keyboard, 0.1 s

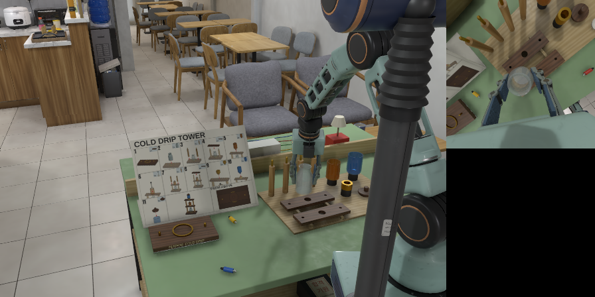R 255 650 1177, 3 97 25, 99 0 -11, 55. Base. Camera 805, -1 41 91, 100 2 0

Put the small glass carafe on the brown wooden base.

> a22 r1 s6 x8
